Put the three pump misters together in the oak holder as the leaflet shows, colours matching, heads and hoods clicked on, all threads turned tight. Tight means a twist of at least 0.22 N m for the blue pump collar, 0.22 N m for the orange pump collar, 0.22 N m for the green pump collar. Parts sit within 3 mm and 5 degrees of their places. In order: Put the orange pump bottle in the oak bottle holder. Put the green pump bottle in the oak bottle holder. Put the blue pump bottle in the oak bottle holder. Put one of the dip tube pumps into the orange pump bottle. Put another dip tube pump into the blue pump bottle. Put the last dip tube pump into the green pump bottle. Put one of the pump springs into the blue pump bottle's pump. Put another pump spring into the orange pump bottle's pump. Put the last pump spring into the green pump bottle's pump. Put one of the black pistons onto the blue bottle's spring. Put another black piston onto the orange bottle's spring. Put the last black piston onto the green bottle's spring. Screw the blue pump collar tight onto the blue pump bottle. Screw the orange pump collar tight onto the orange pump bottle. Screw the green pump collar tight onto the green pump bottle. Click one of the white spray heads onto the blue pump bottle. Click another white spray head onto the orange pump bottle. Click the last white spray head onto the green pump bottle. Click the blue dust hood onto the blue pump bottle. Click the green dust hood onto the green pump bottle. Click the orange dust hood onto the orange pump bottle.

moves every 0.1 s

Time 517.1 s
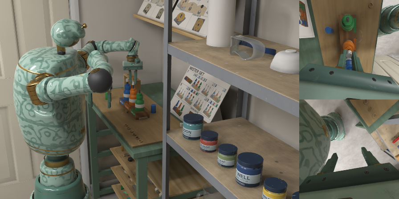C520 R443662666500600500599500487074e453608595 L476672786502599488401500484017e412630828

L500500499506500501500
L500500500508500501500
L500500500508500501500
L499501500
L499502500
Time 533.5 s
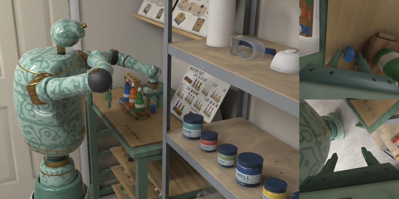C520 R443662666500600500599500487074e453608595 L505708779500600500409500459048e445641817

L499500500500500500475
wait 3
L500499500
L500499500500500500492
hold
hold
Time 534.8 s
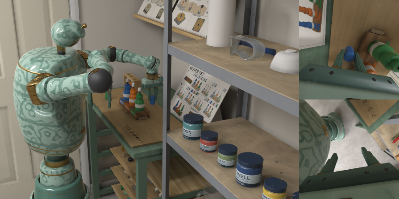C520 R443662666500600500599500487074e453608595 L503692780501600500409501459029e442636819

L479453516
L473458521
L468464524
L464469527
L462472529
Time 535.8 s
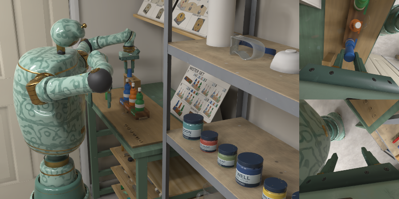C520 R443662666500600500599500487074e453608595 L468661807501600500409501460029e403627828

L490503508
L496504504
hold
hold
hold
L498506500
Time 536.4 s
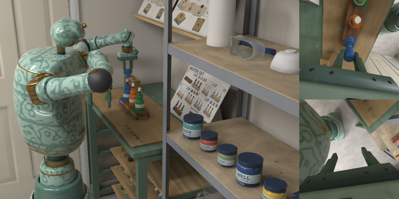C520 R443662666500600500599500487074e453608595 L467663808500600500409500460029e400627828

L497513500499500500500
L498514500
L499511500
L499506500
hold
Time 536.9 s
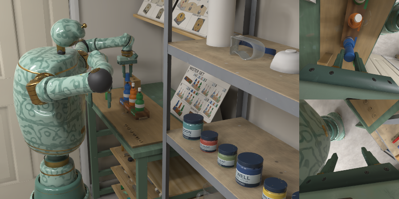C520 R443662666500600500599500487074e453608595 L466669808500600500409500460029e398628828

hold
L500500500
L500502500
L500504500
L500504500
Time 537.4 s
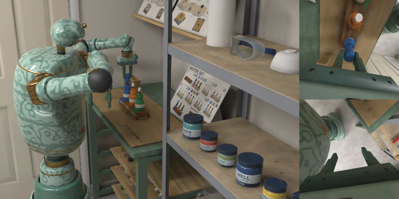C520 R443662666500600500599500487074e453608595 L466670808500600500409499459029e398628828

L500504500501500499500
L499504500
L499504500
L500504500
L500504500e501505500
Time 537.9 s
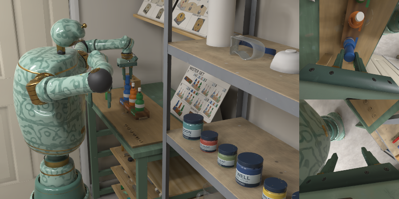C520 R443662666500600500599500487074e453608595 L466673809500600501409500459029e397629828

L500503499
L499502499
L499502500
hold
L500502500
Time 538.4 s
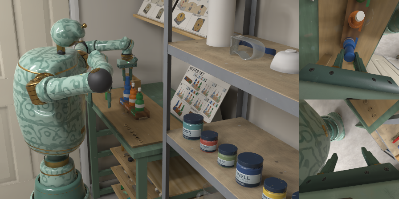C520 R443662666500600500599500487074e453608595 L466674809500600501409501459029e397630828

L500503500
hold
hold
hold
L499501500
L499503499499500500500
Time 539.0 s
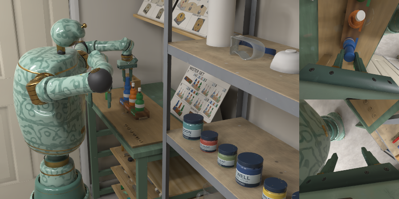C520 R443662666500600500599500487074e453608595 L466675809500600500409500459029e397630828

L500504499
L500505500
L500506500
L500508500
L500509500
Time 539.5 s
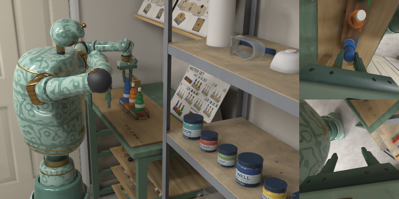C520 R443662665500600500599500487074e453608595 L466676809501600500409501459029e396630828

hold
L501501501500500500500
L500501501
L500501500
L499501499500500500500
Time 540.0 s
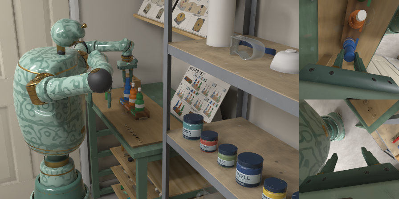C520 R443662666500600500599500487074e453608595 L466676809501600500409501459029e396630828

hold
hold
hold
L499501500499500501514
hold
hold
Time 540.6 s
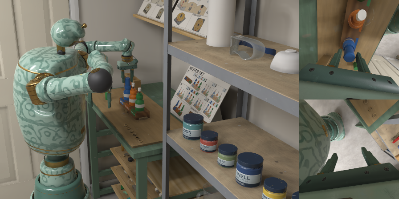C520 R443662666500600500599500487074e453608595 L466676809500600500409500459043e397630828

hold
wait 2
L500494499
L500487500
L499477502
L498471504
